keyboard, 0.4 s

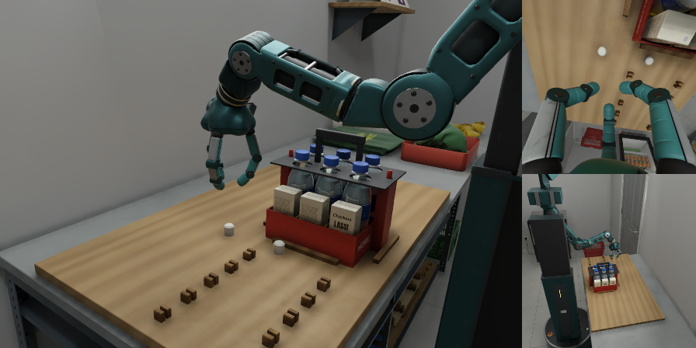R -57 262 734, -2 100 0, 59 1 -81, 37, tips 0 -26 153, 24 14 153, -23 13 153. Base. Camera 434, 1 32 95, 100 -3 0

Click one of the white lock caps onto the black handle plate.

> d2 f73 w44 q3 l1 x1
